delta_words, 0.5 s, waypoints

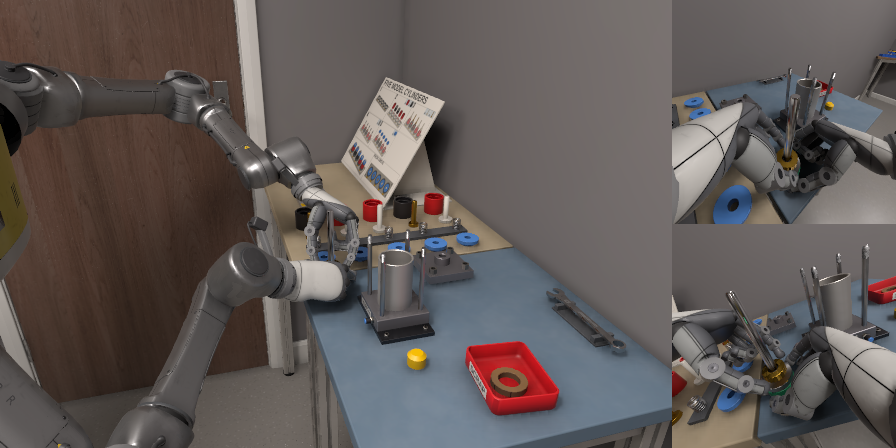R -18 485 810, 12 59 80, 99 0 -15, 26, tips 14 20 134, 17 78 135, 7 48 68, -11 47 60. L -18 450 818, -11 79 -60, -99 0 17, 26, tips 14 -22 134, 16 -79 135, 7 -47 80, -11 -44 71. Base. Camera 500, -1 42 91, 100 2 0

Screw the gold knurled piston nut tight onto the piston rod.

R down 2 tipaway 0 close 15t503525494i503474492m500500500r500500500 L left 1 down 1 ccw 14t500500500i500500500m500500500r500500500 B500500500
